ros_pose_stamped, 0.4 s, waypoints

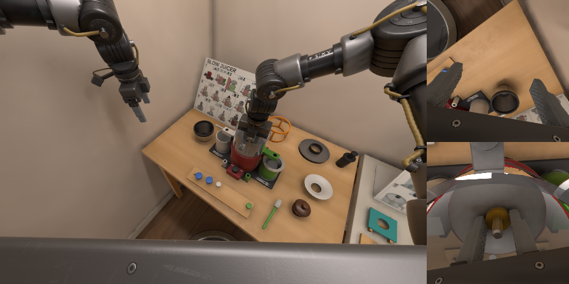R 513 -143 157, 0 0 -100, -42 -91 0, 31. L 550 259 293, 1 0 -100, 99 14 1, 90. Base. Head 1 53. Camera 124 1 670, 60 1 -80, 2 -100 0
right_pose: {position: {x: 0.5126, y: -0.1426, z: 0.1568}, orientation: {x: 0.976, y: -0.217, z: 0.002, w: 0.000}}
right_gripper: {position: 0.0311}
left_pose: {position: {x: 0.5495, y: 0.2586, z: 0.2931}, orientation: {x: 0.656, y: 0.755, z: 0.001, w: 0.002}}
left_gripper: {position: 0.0896}
base: {forward: 0.0000, left: 0.0000, turn_left: 0.000}
head: {pan: 0.018, tilt: 0.930}

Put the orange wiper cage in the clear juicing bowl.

right_pose: {position: {x: 0.5125, y: -0.1427, z: 0.1566}, orientation: {x: 0.976, y: -0.216, z: 0.005, w: 0.000}}
right_gripper: {position: 0.0441}
left_pose: {position: {x: 0.5498, y: 0.2588, z: 0.2935}, orientation: {x: 0.659, y: 0.752, z: 0.000, w: -0.001}}
base: {forward: 0.0001, left: 0.0000, turn_left: 0.001}
